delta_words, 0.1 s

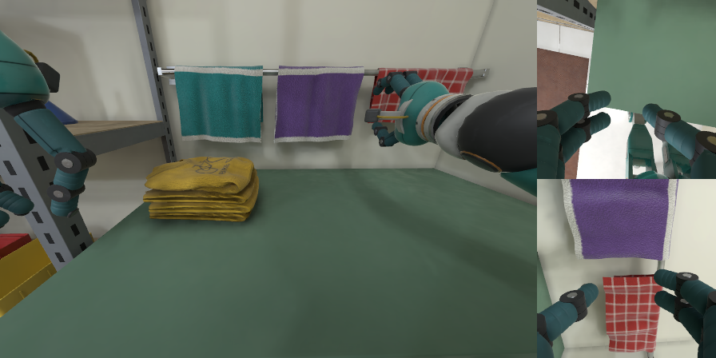R 232 6 400, 5 -7 100, -5 -100 -6, 52, tips 0 -35 145, 12 34 146, -12 34 146. L -228 88 155, 0 100 0, 99 0 17, 29, tips 0 24 145, 12 -23 146, -12 -23 146. Base. Head -2 22. Camera 1075, 0 37 93, 100 0 0

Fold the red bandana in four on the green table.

R right 1 up 1 away 2 tipaway 2 cw 1 tipleft 3 open 1t500500500i500500500m500500500 L right 0 open 1t500501500i500500500m500500500 B500500500
